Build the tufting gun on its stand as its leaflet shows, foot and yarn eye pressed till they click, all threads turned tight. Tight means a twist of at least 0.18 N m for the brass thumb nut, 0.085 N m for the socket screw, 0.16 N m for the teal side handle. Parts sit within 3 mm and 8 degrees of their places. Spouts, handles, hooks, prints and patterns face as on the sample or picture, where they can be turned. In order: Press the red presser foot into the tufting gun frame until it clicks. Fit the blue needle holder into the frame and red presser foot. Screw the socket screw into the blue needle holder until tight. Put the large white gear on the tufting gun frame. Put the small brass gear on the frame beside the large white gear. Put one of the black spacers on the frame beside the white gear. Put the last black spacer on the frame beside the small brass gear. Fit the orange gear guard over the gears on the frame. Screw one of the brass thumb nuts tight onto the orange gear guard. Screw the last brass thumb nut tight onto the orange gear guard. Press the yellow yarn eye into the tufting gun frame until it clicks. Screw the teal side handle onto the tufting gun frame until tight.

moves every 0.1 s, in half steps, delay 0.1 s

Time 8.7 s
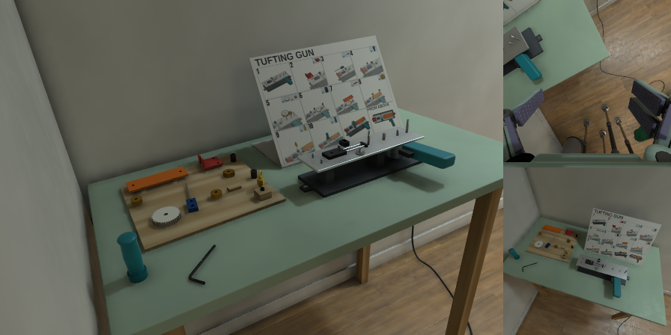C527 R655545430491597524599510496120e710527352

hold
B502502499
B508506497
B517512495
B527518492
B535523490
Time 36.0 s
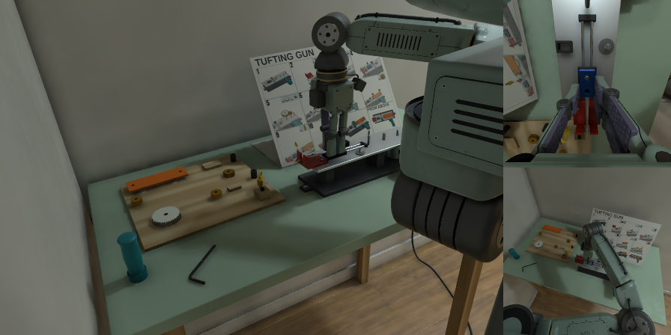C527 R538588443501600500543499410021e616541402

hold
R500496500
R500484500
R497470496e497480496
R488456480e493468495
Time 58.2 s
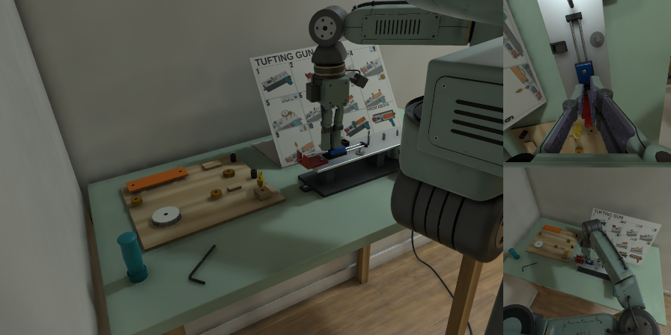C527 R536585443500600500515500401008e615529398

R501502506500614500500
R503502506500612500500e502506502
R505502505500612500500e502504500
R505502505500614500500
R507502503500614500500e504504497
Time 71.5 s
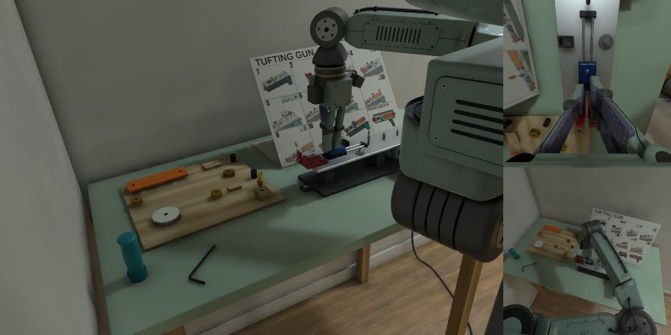C527 R536586443500600500536500407007e616537401

R501500506500610500500
R501500506500610500500
R503500506500612500500e498492498
R503500506500610500500
R505500503500608500500e498504502
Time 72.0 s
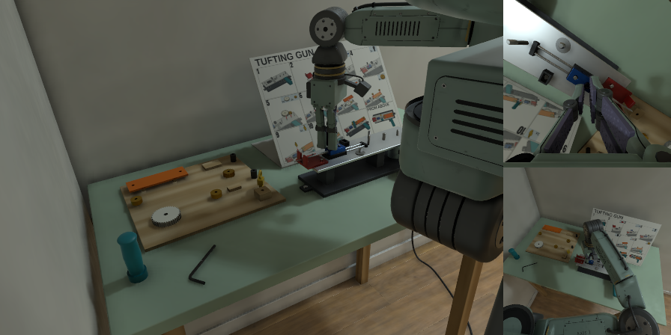C527 R537586444500600500440500420007e615530399

R507500503500608500500
R507502503500606500500e502502498
R506500501500588500500e502510502
R504500499500566500510
R502500500500538500500
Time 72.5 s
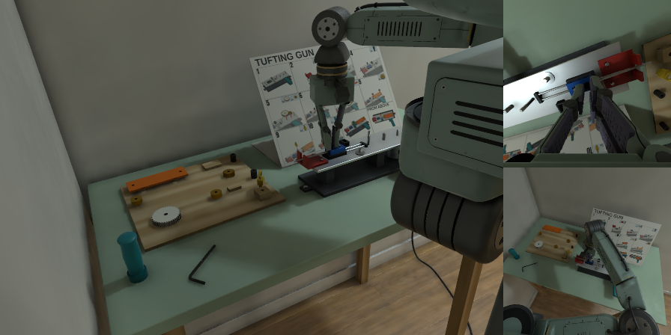C527 R538586445500600500400500496007e615531398

R500500500500518500500
hold
R502502500498502498500
hold
R502500500500500500500
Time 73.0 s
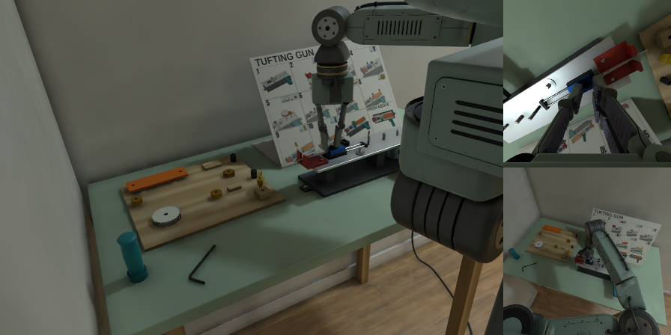C527 R538585445500600500400500510017e615530398

hold
hold
R500502500
hold
hold
R500498500500498500500
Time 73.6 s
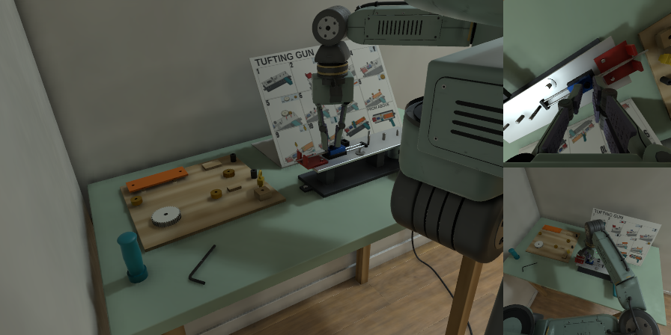C527 R538585445500600500400500510017e615530398

R500496500500494500500
R498496500500484500500
R498498500500470500500
R496500501500452500500
R496500501500436500500e500520510
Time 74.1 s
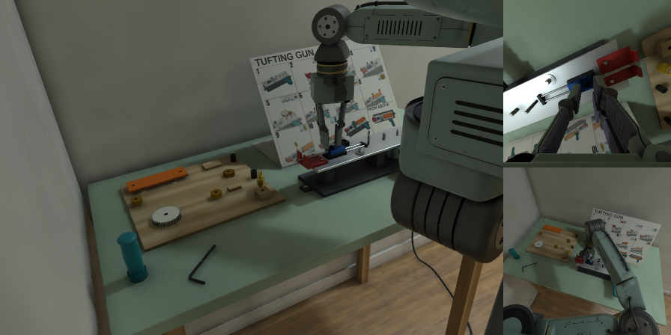C527 R538585445500600500400500494018e615531399

R496500499500426500500
R495502497500428500500
R496504499500440500500e499518508
R498506500500458500482
R500504498500472500500
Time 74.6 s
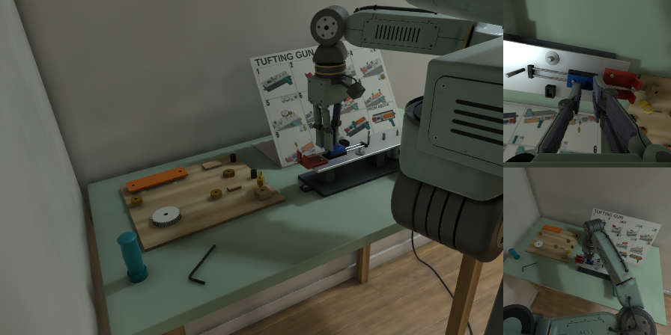C527 R537585445500600500420500440018e615537401

R500502498500484500500
hold
hold
R500500502500516500500
R502500502500534500500
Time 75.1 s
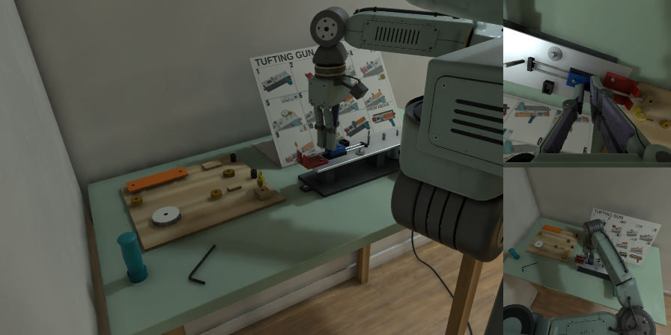C527 R537586445500600500426500433009e615538402

R502500502500552500500e499484494
R504500501500566500500
R504500501500572500500e500472488
R504500501500570500500
R504500499500558500500
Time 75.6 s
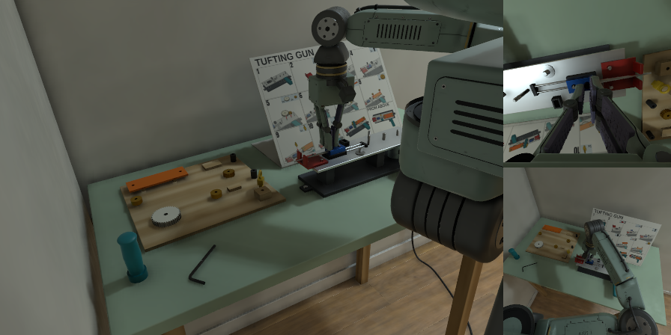C527 R538586445500600500402500480007e616534400

R502500500500544500510
R502500500500528498500
R500498500500514500500
R500498500500506500500
hold
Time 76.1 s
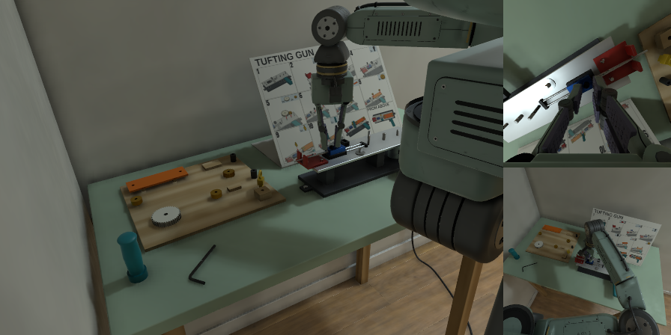C527 R538585445500600500400500510017e615531398

hold
hold
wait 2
R500500500500478500500e500500500
R498498500500452500500
R496498501500424500500
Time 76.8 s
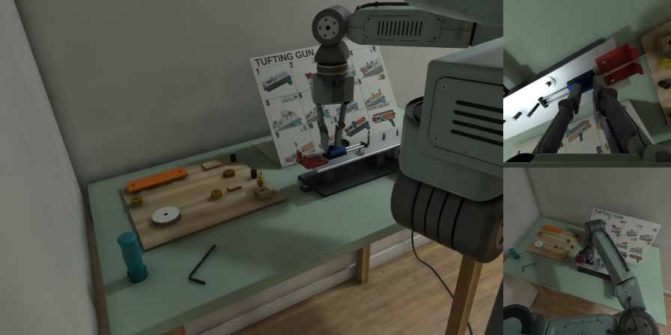C527 R538585445500600500400500499018e615531398

R494498499500402500500e497532517
R493500497500394500500
R493500497500392500500e500530512
R495502495500390500500
R497500494500392500500e500500500
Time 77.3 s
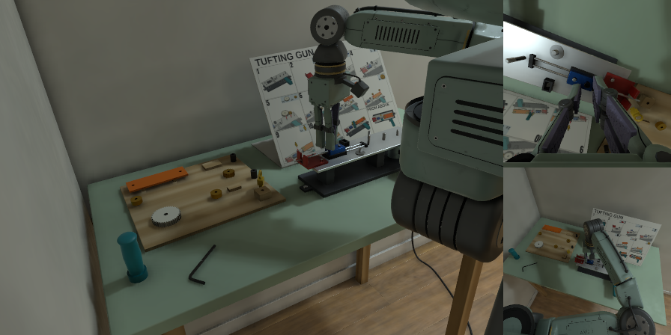C527 R537585445500600500437500422018e615539402

R499500494500390498500e500492498
R499500494500396498500
R499504496500414500500e502512502
R500508498500436500482e503488493
R501504496500460500500e503480491
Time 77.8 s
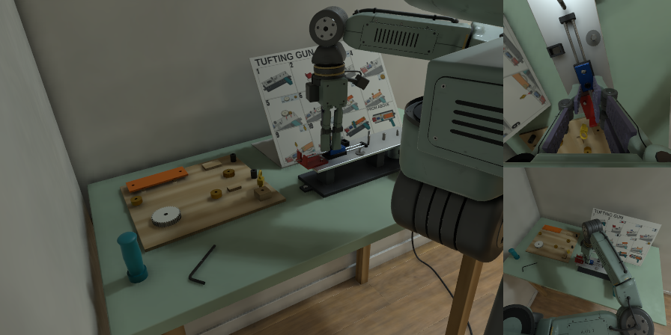C527 R536586443500600500520500402018e615541403

R500500498500480500500
hold
hold
R500502502500524500500
R501502504500548500500e499484494
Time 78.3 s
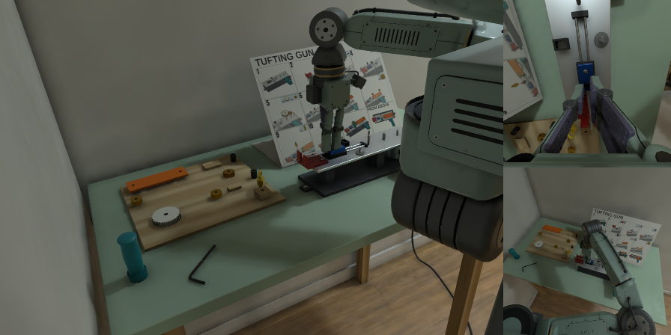C527 R536586443500600500532500405008e615539402

R501502506500578500500
R501502506500592500500e498470490
R501502506500582500500
R501502504500558500500
R502502502500536500500
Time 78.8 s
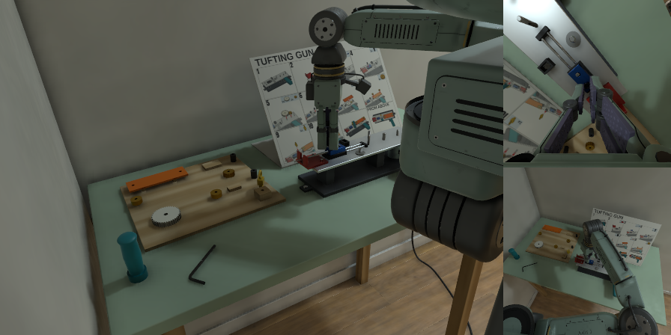C527 R536586444500600499468499405008e615533400

R502502502502524500500
R502502502502516500500
R502502500500514498500e497488496
R502502500500514498500
R504502499500518498500
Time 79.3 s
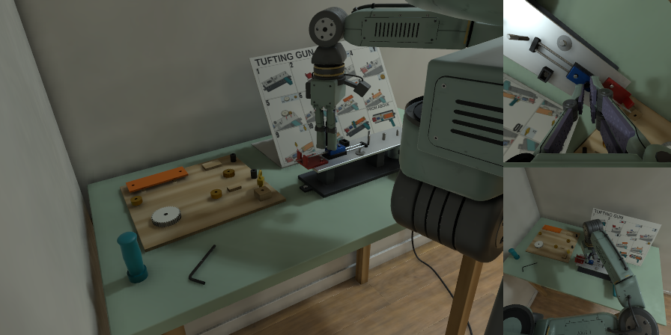C527 R536586444500600500451500413008e615531399

R504502501500526500500
R504502501500536500500
R504502501500542498500
R506502499498540498500e503512504
R506502499498526498500
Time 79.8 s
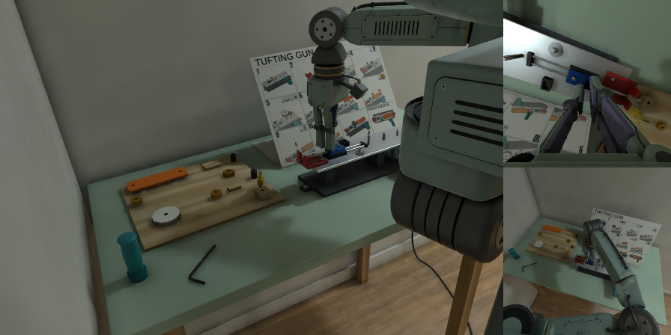C527 R536586445500600501428500431008e614529399

hold
R507502495
hold
R509502494500502498500
R509502494500520498500
R511502494497540496500
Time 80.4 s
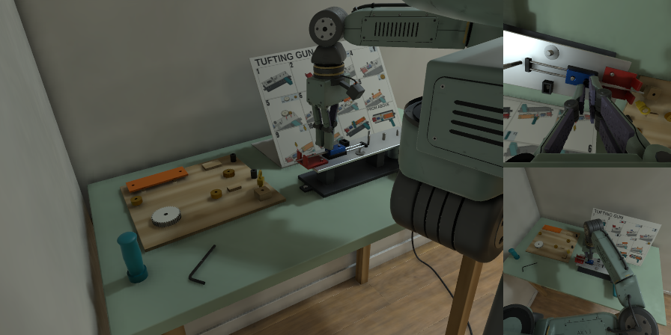C527 R536586446498600501421499438005e615531399

R511502494495546497500
R511502494495538497500
R509502492497520496500
R513502494
hold
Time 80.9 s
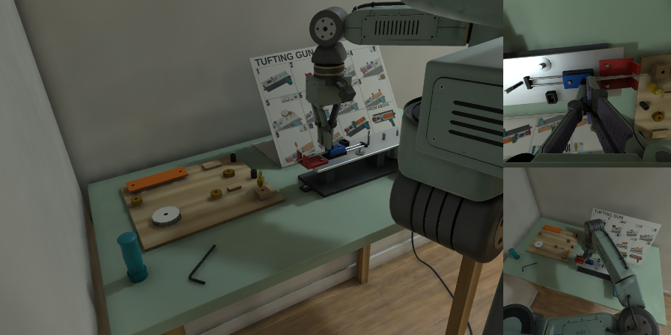C527 R536586446498600501406498466000e614529398

hold
R502500500500500500500
hold
hold
hold
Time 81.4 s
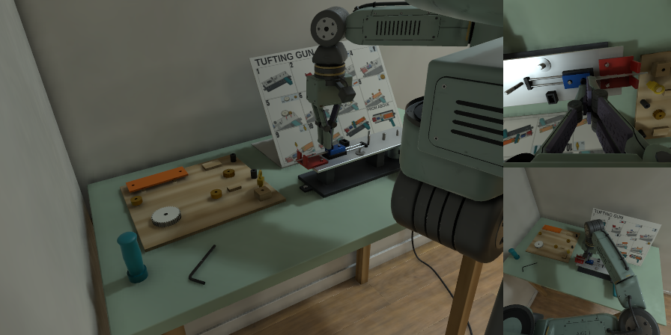C527 R536586446497600501405498468000e615529398

R500500500500500500500
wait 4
R500500500500500500518
hold
hold
hold
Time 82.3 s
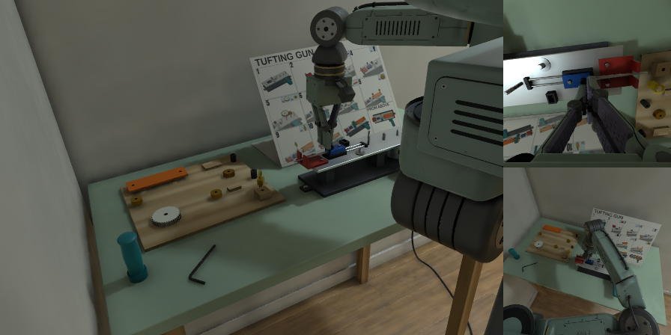C527 R536586446497600502405498468001e615529398

hold
hold
hold
hold
R505498495497496496500
R511496492497492494500
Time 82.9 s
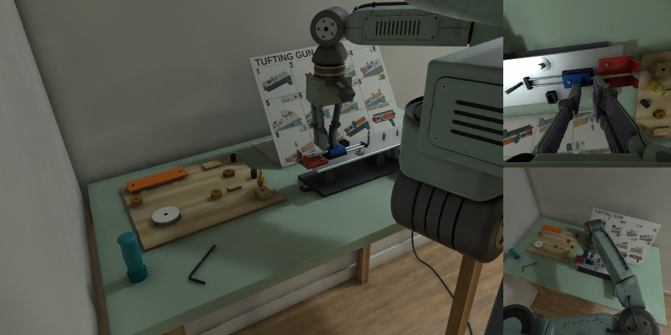C527 R536586446497600501405498468018e615529398

R509496494499480496500
R502498498500462498500
R498500498500440500500e499518508
R495502497500424500500
R497504496500430500500
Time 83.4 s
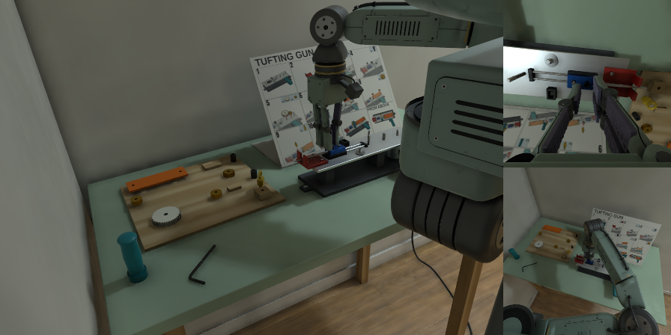C527 R537585445500600500418500443018e615531399

R498508498500448500482e499518508
R500506498500468500500
R500502498500484500500
R500500500500494500500
hold
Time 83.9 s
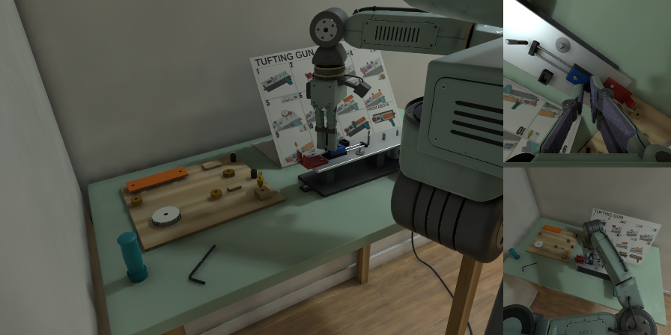C527 R537586444500600500449500414009e615536401

hold
R500500502500520500500
R500500502500540500500
R502500502500548500500
R502500502500544500500e499478492
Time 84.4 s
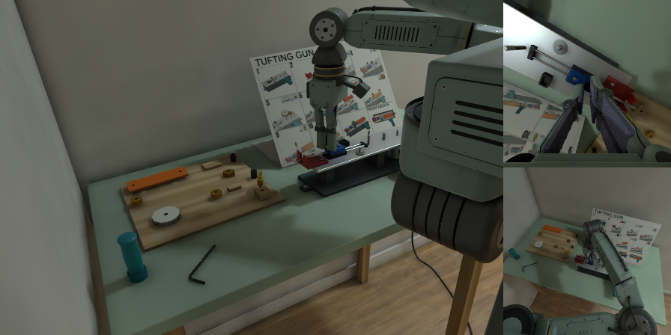C527 R537586444500600500438500421009e615535401

R502500502500530500500
hold
hold
R500502500500518500500
R500502502500534500500
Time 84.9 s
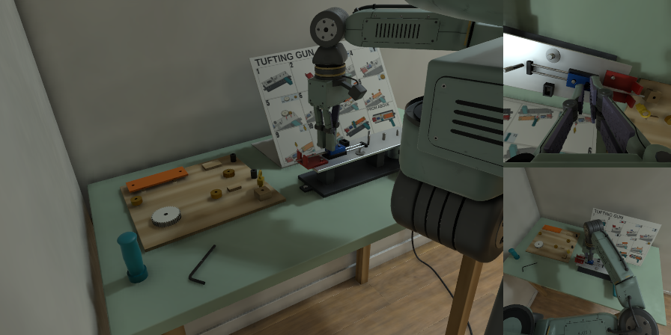C527 R537586445500600500423500437008e615532399

R502502502500536500500
R502502500500530500500
R500502500500518500500
hold
hold
